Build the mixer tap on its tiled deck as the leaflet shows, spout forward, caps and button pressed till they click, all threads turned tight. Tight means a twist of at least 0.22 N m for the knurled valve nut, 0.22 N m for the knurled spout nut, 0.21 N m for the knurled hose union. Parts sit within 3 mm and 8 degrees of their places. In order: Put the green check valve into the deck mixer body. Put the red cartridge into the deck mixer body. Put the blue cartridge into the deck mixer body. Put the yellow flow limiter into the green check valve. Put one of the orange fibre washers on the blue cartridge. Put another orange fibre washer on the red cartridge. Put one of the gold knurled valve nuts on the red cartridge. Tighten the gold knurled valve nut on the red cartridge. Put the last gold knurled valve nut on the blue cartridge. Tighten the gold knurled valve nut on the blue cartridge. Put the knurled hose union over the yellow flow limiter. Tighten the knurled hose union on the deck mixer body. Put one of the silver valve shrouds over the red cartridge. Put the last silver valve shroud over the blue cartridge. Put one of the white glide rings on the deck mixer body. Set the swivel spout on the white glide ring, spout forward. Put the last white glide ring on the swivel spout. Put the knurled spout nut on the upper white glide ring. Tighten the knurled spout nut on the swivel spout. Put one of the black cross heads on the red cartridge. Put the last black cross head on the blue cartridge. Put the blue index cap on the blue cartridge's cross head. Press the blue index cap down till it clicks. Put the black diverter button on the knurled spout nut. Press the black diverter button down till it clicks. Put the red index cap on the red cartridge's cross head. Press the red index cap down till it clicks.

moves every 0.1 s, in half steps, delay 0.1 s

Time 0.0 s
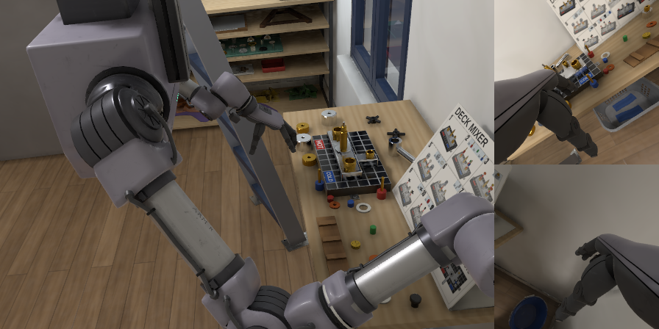C535 R593659350500600500600500505096t515488623i526605624m505606625r484606622l460602603e499650356 L504693541500600500400500495096t515512623i526395624m505394625r484394622l460398603e410619576

hold
R500496500 L500496500e500496500
R500486500e500486500 L500486500e500486500
R500474500e500474500 L500474500e500474500
R500462500e500462500 L500462500e511448512
R500450500e503456499 L500450500e532422528
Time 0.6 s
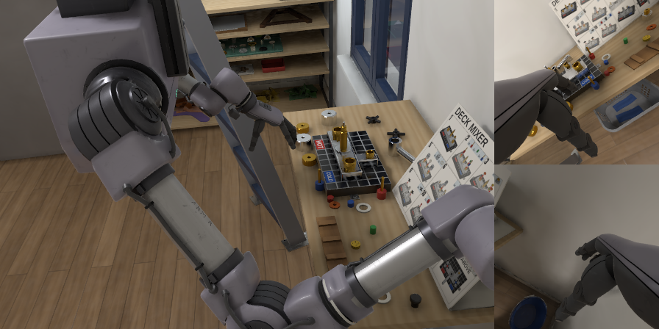C535 R593655350500600500600500505096t515488623i526605624m505606625r484606622l460602603e499648356 L504689541500600500400500495096t515512623i526395624m505394625r484394622l460398603e411617576

R502444501e506450499 L501442503e533420527
R502446501e503450499 L499444502e515436513
R498456499e500456500 L497454501e500454500
R498456499e500456500 L499454502e500456500
R500454500e500454500 L501452503e498456499
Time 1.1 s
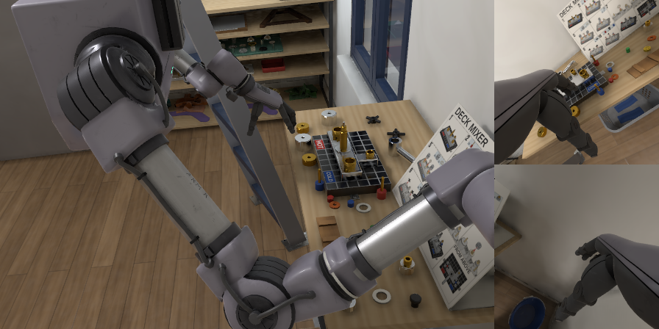C535 R593640349500600500600500505096t515488623i526605624m505606625r484606622l460602603e499633356 L504674540500600501400500495096t515512623i526395624m505394625r484394622l460398603e415597580

R502452501e500454500 L501452503e500454500
R500456500e500456500 L499454502e500454500
R500452500e500454500 L499452502e502452501
R500454500e500454500 L499452502e500454500
R500454500e500454500 L499454502e498456499
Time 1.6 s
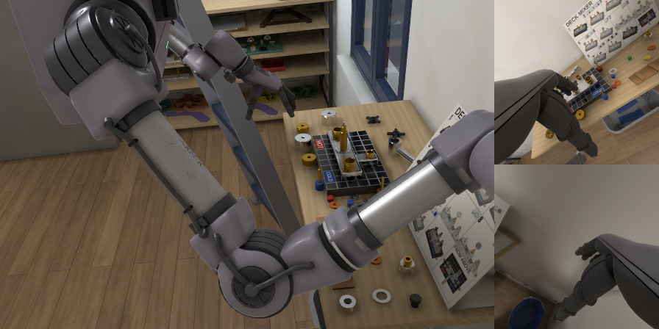C535 R593629350500600500600500505096t515488623i526605624m505606625r484606622l460602603e499623356 L505663541500600501400500495096t515512623i526395624m505394625r484394622l460398603e415587580

R500460500e497458501 L499458502e488468489
R500470500e494462501 L499468502e463502465
R498486499e497478501 L497484501e468512472
R498494499
L502498501
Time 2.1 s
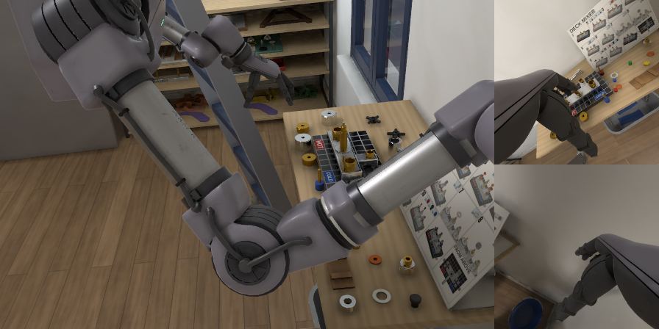C535 R593621349500600500600500505096t515488623i526605624m505606625r484606622l460602603e499612356 L504655541500600500400500495096t515512623i526395624m505394625r484394622l460398603e410582576

hold
hold
hold
R483528503501510503500 L477514492489486502500
R466558504501518506500 L455528482479472505500
R446582505500524507500 L434538470471460507500
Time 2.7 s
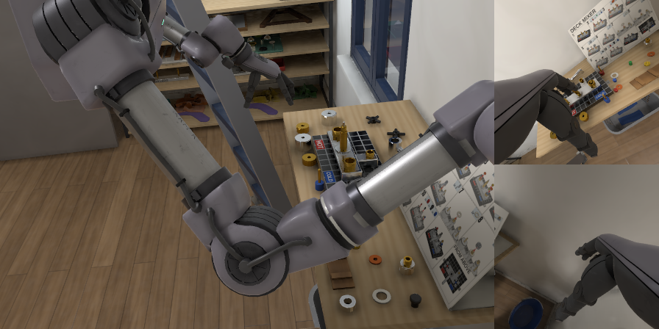C535 R592623350499600500600501502096t515488623i526605624m505606625r484606622l460602603e498614356 L503656540500600497400500492096t515512623i526395624m505394625r484394622l460398603e408583574

R443582505500528507500 L433536460468456508500
R437582508501530506500 L432536454466452508500
R431580506501530506500 L435534447466452508500
R425576505499528504500 L439530440464450507500
R425570505498528503500 L447524435464452507500
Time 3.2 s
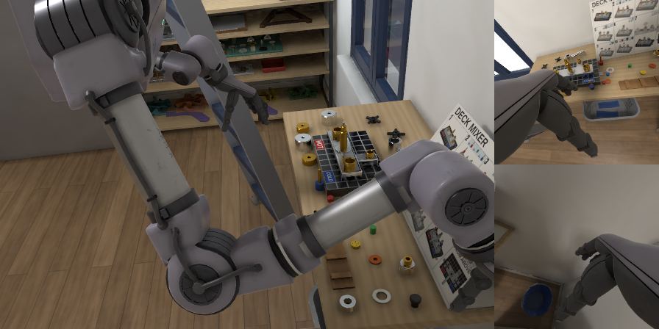C535 R574646351493600502597507475096t515488623i526605624m505606625r484606622l460602603e475626360 L484666526502594465414484452096t515512623i526395624m505394625r484394622l460398603e381597534

R419566506499528502500 L456518439468456508500
R412562506499530502500 L466512446474462507500
R407554505499530502500 L482506466483478503500
R406550507498528499500
R402544506499528497500
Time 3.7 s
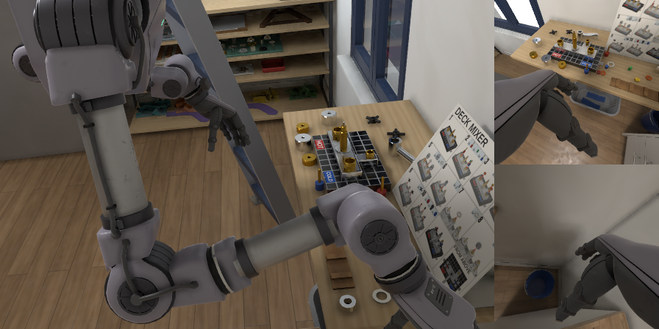C535 R551662352493600502586507450096t515488623i526605624m505606625r484606622l460602603e451631364 L477669513512584447433468433096t515512623i526395624m505394625r484394622l460398603e376599508

R401536504498528496500 L500500500
R398528501497530498500
R400522502496528495500
R407514502496524495500
R421506500496520495500
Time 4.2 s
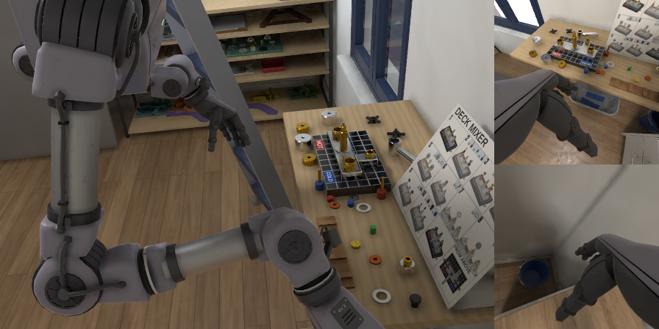C535 R528669352498600501573503431096t515488623i526605624m505606625r484606622l460602603e429629368 L477669513512584447433467434096t515512623i526395624m505394625r484394622l460398603e376599508

R457500500499512497500
R486500500
R500500500
hold
hold
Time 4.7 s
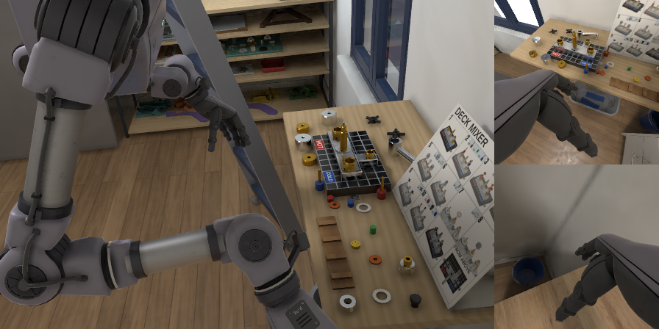C535 R517670352500600500566500425096t515488623i526605624m505606625r484606622l460602603e418625369 L477669513512584447433468434096t515512623i526395624m505394625r484394622l460398603e376599509

B502504505
B505510514
L501498503 B509518525
B512526535
B515534545
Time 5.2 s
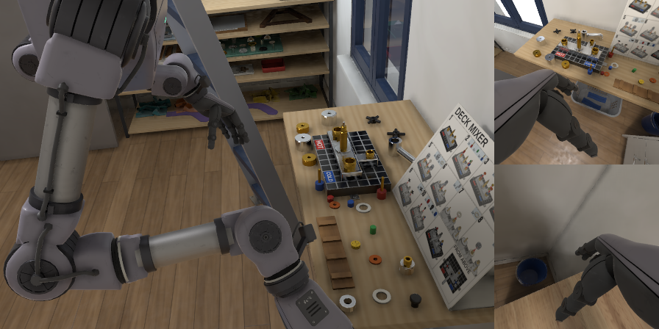C535 R522670359500600500569500427096t515488623i526605624m505606625r484606622l460602603e423625372 L476669518514584448435467431096t515512623i526395624m505394625r484394622l460398603e376599510

B518540553
B521546562
B522551568
B524556575
B525559579
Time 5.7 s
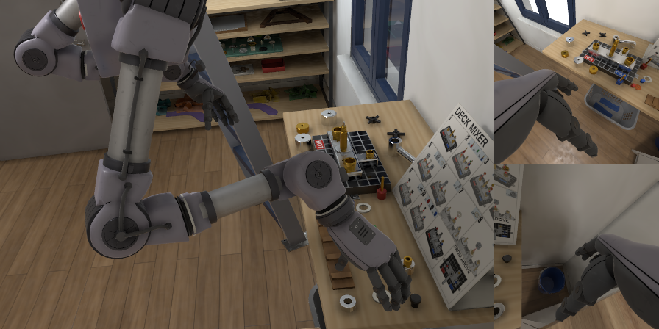C535 R549670405500600500583500445096t515488623i526605624m505606625r484606622l460602603e452625400 L467669550525584452453467418096t515512623i526395624m505394625r484394622l460398603e371598520

B526560580
B526562582
B526563583
B525561581
B525559579
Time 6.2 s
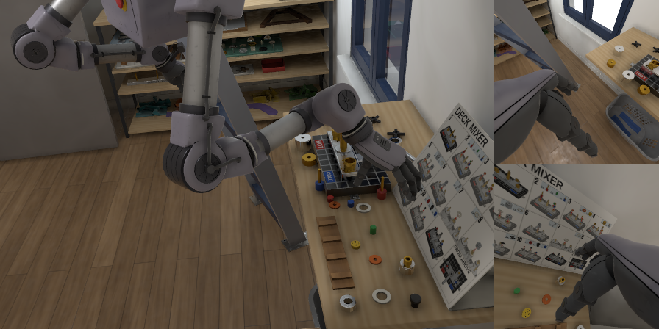C535 R566670467500600500595500469096t515488623i526605624m505606625r484606622l460602603e472625431 L448669584537584461476468408096t515512623i526395624m505394625r484394622l460398603e364598529

B524556576
B522552570
B521548565
B519542556
B516536548
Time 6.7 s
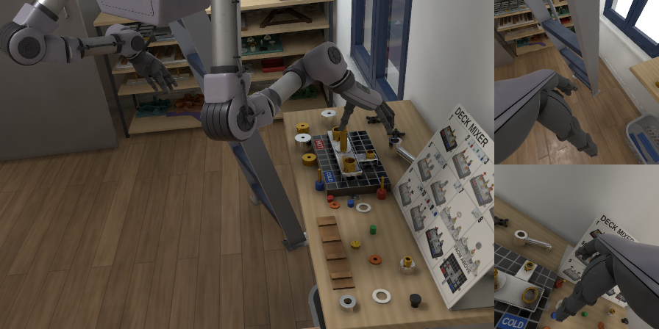C535 R564670534500600500600500497096t515488623i526605624m505606625r484606622l460602603e485625476 L418669613547584473503468405096t515512623i526395624m505394625r484394622l460398603e353598537

B513529539
B510520528
B506513518
B503506509
hold
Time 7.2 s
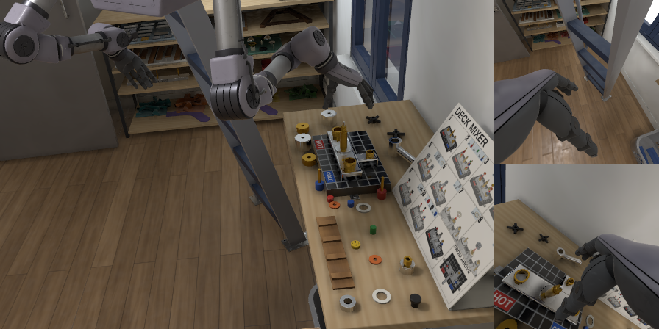C535 R558670560500600500600500509096t515488623i526605624m505606625r484606622l460602603e487625491 L405669622550584478514468406096t515512623i526395624m505394625r484394622l460398603e349598538

hold
hold
hold
hold
E499500
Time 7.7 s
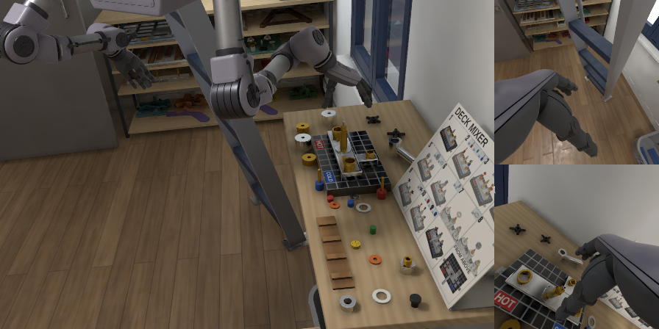C535 R559670560500600500600500509096t515488623i526605624m505606625r484606622l460602603e487625490 L405669622550584478514468406096t515512623i526395624m505394625r484394622l460398603e349599538

E488501
E466502
E436504
E404505
E376507
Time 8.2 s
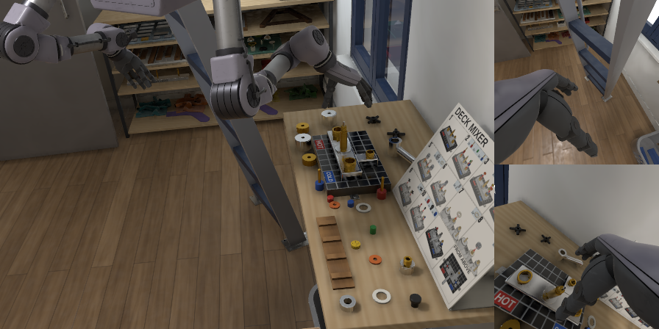C535 R559670560500600500600500509096t515488623i526605624m505606625r484606622l460602603e487625490 L405669622550584478514468406096t515512623i526395624m505394625r484394622l460398603e349599538

E355508
E341509
E335509
E337509
E349509
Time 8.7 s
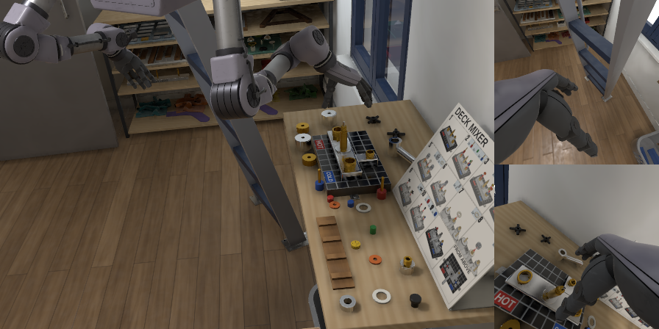C535 R559670560500600500600500509096t515488623i526605624m505606625r484606622l460602603e487625490 L405669622550584478514468406096t515512623i526395624m505394625r484394622l460398603e349599538

E371508
E398506
E431504
hold
hold
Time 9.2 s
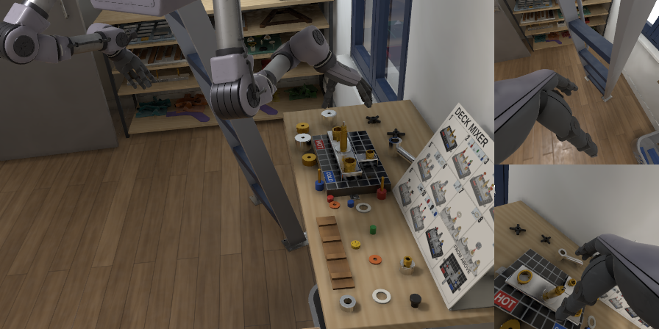C535 R559670560500600500600500509096t515488623i526605624m505606625r484606622l460602603e487625490 L405669622550584478514468406096t515512623i526395624m505394625r484394622l460398603e349599538

hold
hold
hold
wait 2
R499500482500504500500
R501506460500508500500
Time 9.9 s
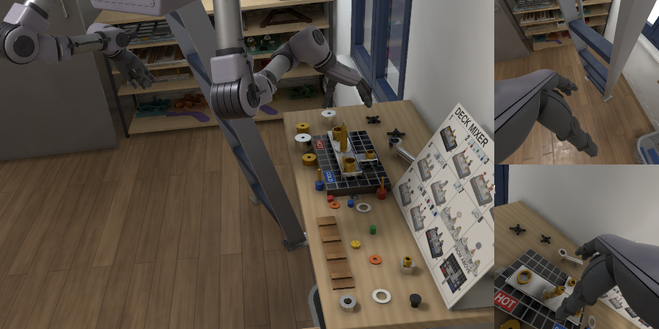C535 R559670559500600500600500508096t515488623i526605624m505606625r484606622l460602603e487625489 L405669622550584478514468406096t515512623i526395624m505394625r484394622l460398603e349599538

R502526434500514500500
R503546420500520500500
R501556414500526500500
R501560414500526500500
R501562414500526500500
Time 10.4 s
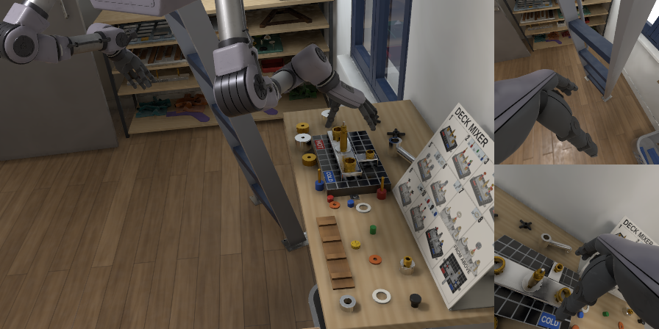C535 R559680541500600500600500491096t515488623i526605624m505606625r484606622l460602603e491616476 L405669622550584478514467406096t515512623i526395624m505394625r484394622l460398603e349599538

R501554424500522500500
R502544438500516500500
R502530454498510500500
R501516474
hold
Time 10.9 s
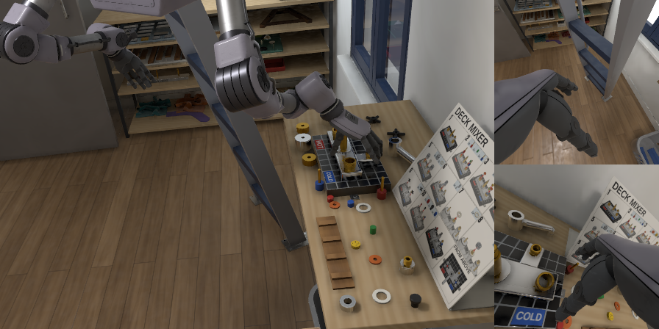C535 R560692524500600500597500476096t515488623i526605624m505606625r484606622l460602603e493609469 L405669622550584478514467407096t515512623i526395624m505394625r484394622l460398603e349599538

hold
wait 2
R500500500r501492501l500499501
Rr503462496l504480506
Rr505437470l511449498
Rr504445450l512438471
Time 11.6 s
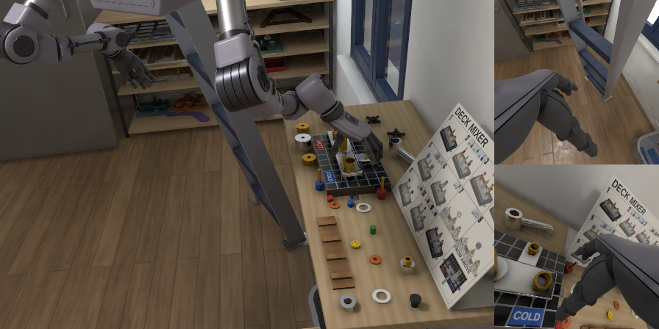C535 R560692524500600500597500477096t515488623i526605624m505606625r486583622l463591608e493609469 L405669622550584478514468406096t515512623i526395624m505394625r484394622l460398603e349599538

Rr502471453l508457452
Rr500495471l503484461
Rr500500490
Rr500501495l500500495
Rr500500498l500501497 B500497496
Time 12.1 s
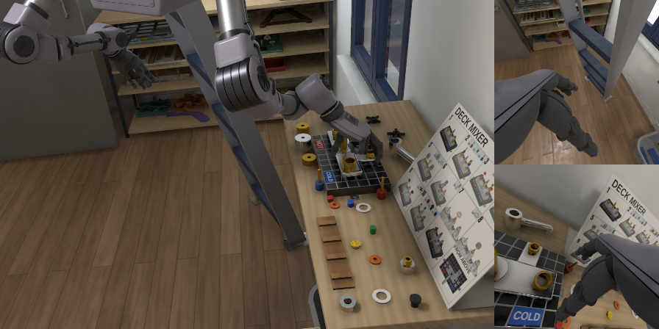C535 R560692524500600500597500477096t515488623i526605624m505606625r489540567l473537562e493609469 L405669622550584478514468406096t515512623i526395624m505394625r484394622l460398603e349599538

Rl500501497 B501490486
B502484478
B502486481
hold
hold
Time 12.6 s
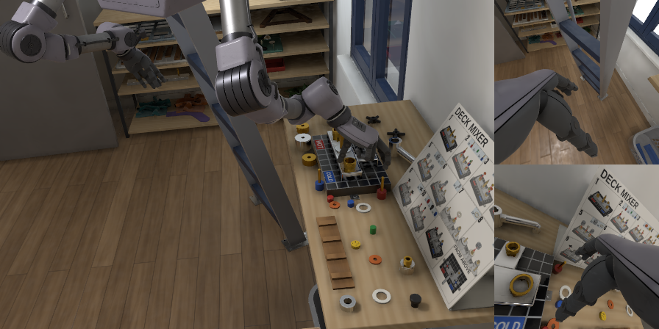C535 R563692515500600500596500472096t515488623i526605624m505606625r489540566l473538559e493609464 L413669621548584476509467406096t515512623i526395624m505394625r484394622l460398603e353599540

hold
hold
hold
hold
R500510480500504500500t500503501i500497501m500497500
R500520458500508500500t500506501i499494501m500493500
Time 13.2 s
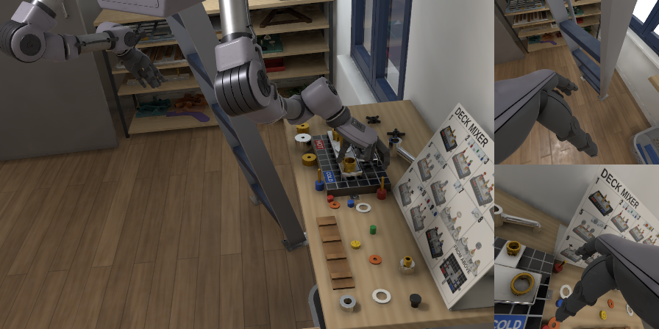C535 R563692515500600500596500472096t515488623i526605624m505606625r489540566l473538559e493608464 L413669621548584476510468406096t515512623i526395624m505394625r484394622l460398603e353599540

R498530432500514500500t500509501i499491501m500490500
R499536414500520500500t500511501i499490500m500489500
R498540404500526500500t500511500i499490500m500489500
R500542404500528500500t500511500i499490500m500489500
R498544412500526500500t500511500i499489500m500489500
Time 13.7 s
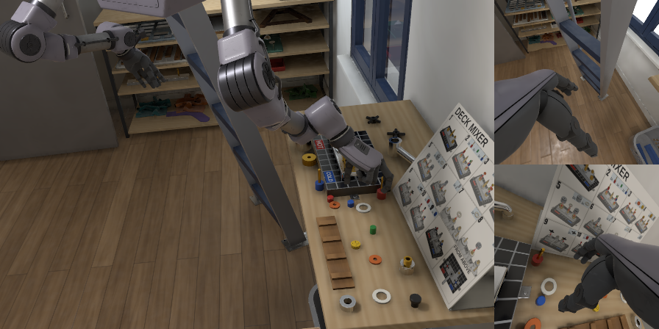C535 R563701495500600500590500456074t515502625i525591626m505591625r489540566l473538559e496602459 L413669621548584476510467406096t515512623i526395624m505394625r484394622l460398603e353599540

R499546422500522500500t500511500i499489500m500489500
R499544444500516500500t500511500i499490500m500489500
R499536468500510500500t500510500i499490500m500489500
R499522486t500508500i500495500m500495500
R500508496t500502500i500496500m500496500
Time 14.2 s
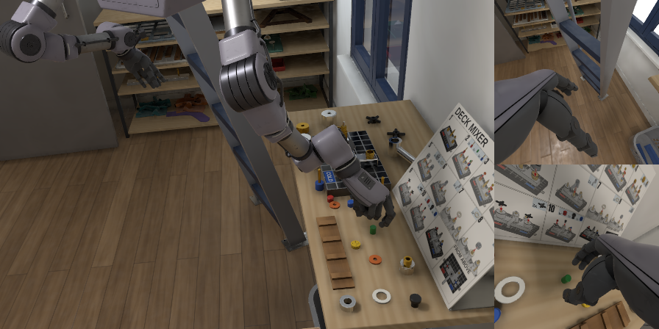C535 R563712480500600501582501442042t515518625i523575626m505575625r489540566l473538559e496605461 L413669621548584476510468406096t515512623i526395624m505394625r484394622l460398603e353599540

Rt500499500m500499500
R500500502t500505499i500495499m500496499r500500499
R500502502t500501500i500497500m500498500r500500501
R506516501t500505500i500495500m500496500r500500501
R510532501t500504500i500496500m500496500r500500501
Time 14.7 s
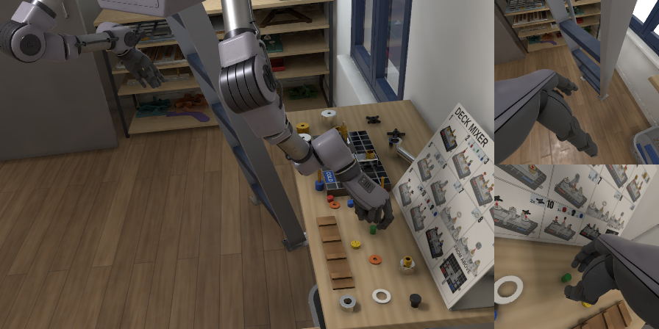C535 R563712480500600500582501442034t515522624i523570625m505571625r489540566l473538559e496606462 L413669621548584476510468406096t515512623i526395624m505394625r484394622l460398603e353599540

R508530503i499494500m500495500
R502518502t500504500i499494500m500495500r500500499
R500508498t500504500m500496500
Rt500504500i499494500m500495500
Rt500504500i499494500m500495500
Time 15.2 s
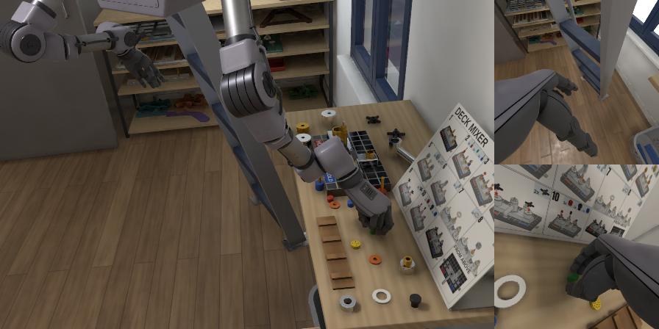C535 R565718480500600500582501443021t515528624i522562626m505564625r489540566l473538559e496611466 L413669621548584476510468406096t515512623i526395624m505394625r484394622l460398603e353599540

Rt500504500i499494500m500495500
Rt500504500i499494500m500495500
Rt500504500i499494500m500495500
Rt499500500i500498499m500495500
R502496502m500495500
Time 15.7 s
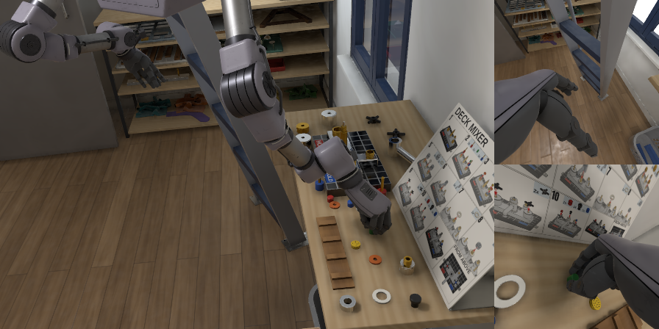C535 R565718480500600500582501443011t515531625i521556626m505557625r489540566l473538559e496611466 L413669621548584476510468406096t515512623i526395624m505394625r484394622l460398603e353599540

R502478504t501507498i500495498m500499499
R503458512t502513496i499493498m500498498r500500498l500500498
R507446536t502514496i499493498m500498497r500500497
R512442565i499492498m500496498l500500497
R516448587t501513496i499491497m500494497r500500497
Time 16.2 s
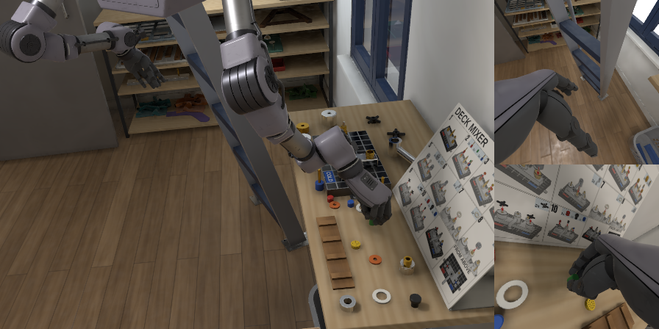C535 R566709485500600500582500443008t515532624i521555626m505556625r489540564l473538558e498606462 L413669621548584476510467406096t515512623i526395624m505394625r484394622l460398603e353599540

R516456595t502514496i499490497r500500497l500500498
R517466599t502515495l500500498
R519472601m500494497r500500497l500500498
R521476603l500500498
R521478605t502515496r500501497l500501498
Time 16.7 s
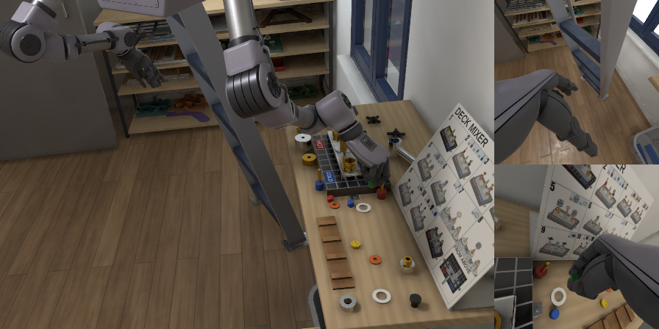C535 R569699508499600500582501442007t515533624i521554626m505556625r489540560l473538555e498614469 L413669621548584476510468406096t515512623i526395624m505394625r484394622l460398603e353599540

R519482605
R517488601
R519494599i499490496r500501499l500501498
R518500591500500498500
R512510567
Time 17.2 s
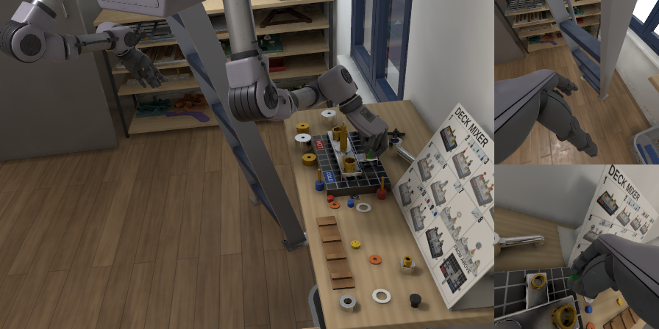C535 R574695538499600500582501443007t515532624i521554626m505556625r488541557l473539552e497631497 L413669621548584476510468406096t515512623i526395624m505394625r484394622l460398603e353599540

R508516547r500501499l500501499
R504512524
hold
R500500500500500500500
hold
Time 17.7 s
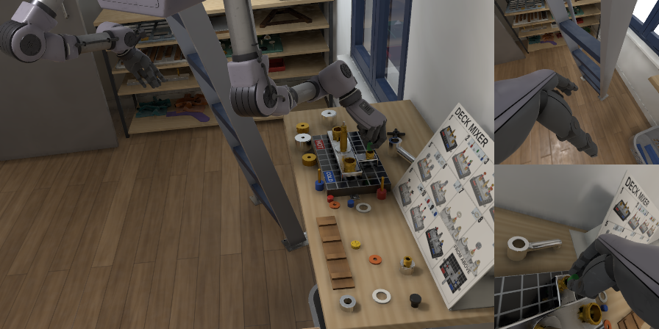C535 R575698546500600500582500443007t515532624i521554626m505556625r488543556l472540551e496633505 L413669621548584476510468406096t515512623i526395624m505394625r484394622l460398603e353599540

hold
R502506500
R502510500
R502514502
R500516500
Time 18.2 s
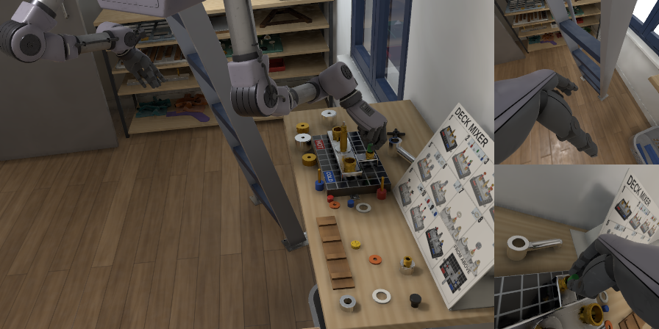C535 R576699546500600500582500443007t515532624i521554626m505556625r488543556l472540551e497633505 L413669621548584476510468406096t515512623i526395624m505394625r484394622l460398603e353599540

R500512500
hold
hold
hold
R500502500t502508498i500495498m500497499
R500504500t501500500i500499500m500499500
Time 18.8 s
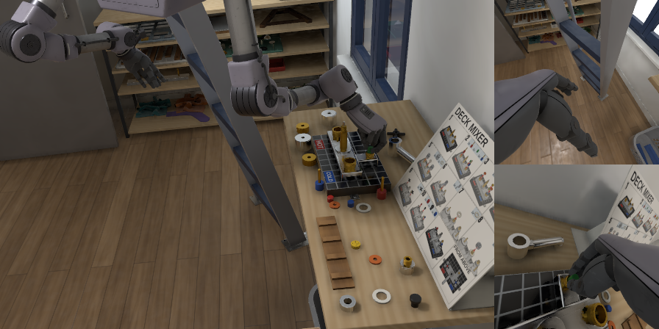C535 R576701546500600500582500443008t515532624i521554626m505556625r488543556l472540551e497633506 L413669621548584476510468406096t515512623i526395624m505394625r484394622l460398603e353599540

R500504500t500499500i500501500m500501500
hold
Rt499500500i500501500m500502500
Rt500499500i500501500m500502500
Rt500495500i501505500m500506500
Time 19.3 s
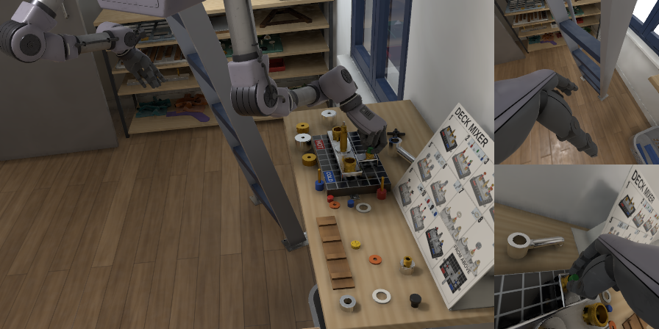C535 R576701546500600500582500442012t514530625i521556626m505557625r488543556l472540551e497633506 L413669621548584476510468406096t515512623i526395624m505394625r484394622l460398603e353599540

R500498498t500493500i501511499m500511500r500498505l500499504
R499480492500496500500t500491500i501514499m500512500r500499505l501497505
R500462478500490500500t500490499i501514499m500511500r500499505l501498506
R504464451500478500500t501490500i501513500m500510501r500499506l500499505
R504480427500468500500t501489500i501511500m500511500l500500504
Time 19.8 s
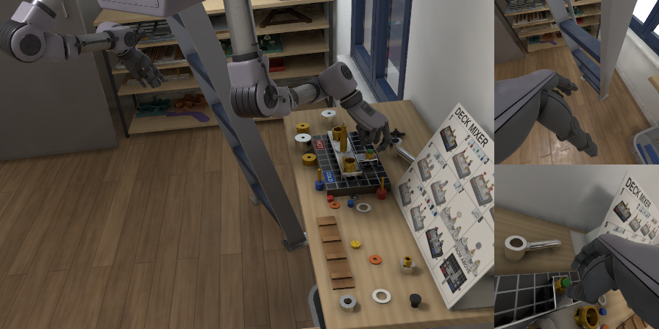C535 R576696543500600500585500447037t515519624i523571625m505572625r488541561l473538556e497632502 L413669621548584476510468406096t515512623i526395624m505394625r484394622l460398603e353599540

R501494420500462500500t500491500i501509500m500509500r500499504
R501502424500460500500t500495500
R502510428500460500500t500499500
R502518428500464500500t500501500m500501500
R501526440500470500500
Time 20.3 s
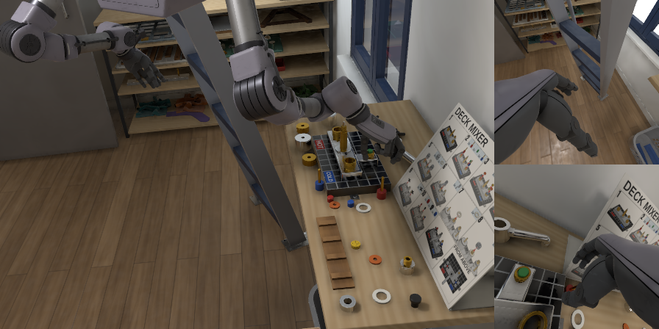C535 R577696523500600500598500479057t515510625i524582625m505582625r489540566l473538559e501618475 L413669621549584476509467406096t515512623i526395624m505394625r484394622l460398603e353598540

R501530460500480500500
R500522480500490500500
R499510492500496500500
hold
hold
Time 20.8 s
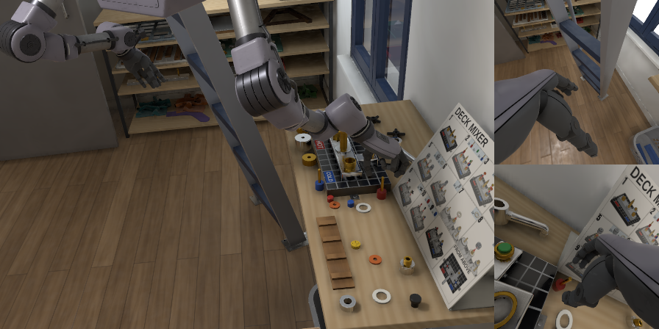C535 R577701516500600500600500492056t515511624i524582625m505582625r489540566l473538559e503611468 L413669621548584476510467406096t515512623i526395624m505394625r484394622l460398603e353599540

R500524502t500502500i500498500m500498500
R500550502t500505500i500495500m500495500
R498564502t500509500i499491500m500492500
R500566500t500511500i499490500m500490500
R500550500t500511500i499489500m500489500
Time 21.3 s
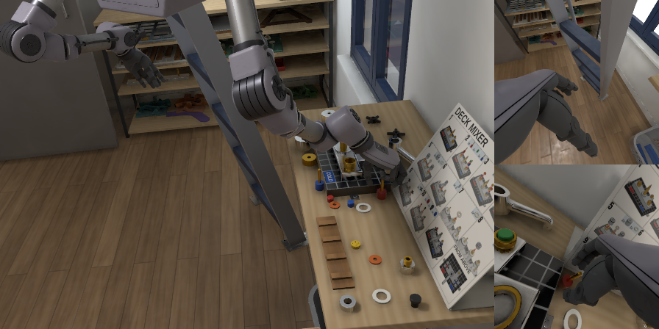C535 R577712516500600500600500492044t515517625i523576625m505576625r489540566l473538559e501617473 L413669621548584476510468406096t515512623i526395624m505394625r484394622l460398603e353599540

R500528502t500510500i499489500m500488500
R500512500t500510500i499489500m500488500
R500504500t500509500i500495500m500495500
Rt500500499i500498500m500499500
Rt501508498i500497499m500497498r500500499l500500499
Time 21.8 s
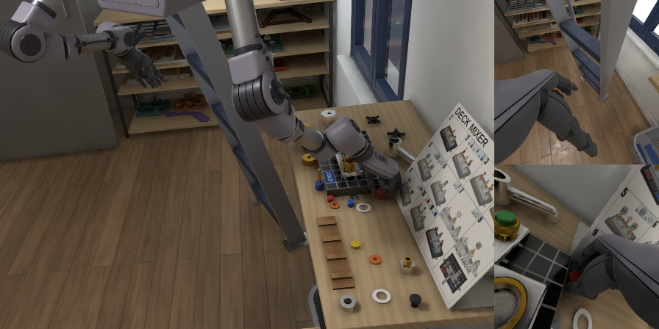C535 R577717516500600500600500492020t515528625i522563626m505563626r489540566l473538559e500621479 L413669621548584476510468406096t515512623i526395624m505394625r484394622l460398603e353599540

Rt501515495i499492497m500492496r500500497l500500497
R500496500t502522493i499490496m500490495
R500476500r500500497
R504452502t502521493i499489497m500489496r500500497l500500498
R517432515500498500500l500500498
